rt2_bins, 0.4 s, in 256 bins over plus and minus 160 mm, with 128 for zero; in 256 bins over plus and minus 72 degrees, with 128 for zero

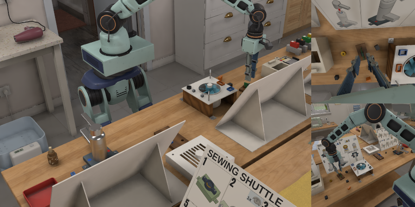R 472 414 89, -1 -1 -100, 22 -98 0, 25. Base. Camera 1465 -778 921, -70 48 -54, 59 81 -5

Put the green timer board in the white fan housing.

0 129 129 122 128 128 128 209 128 128 128
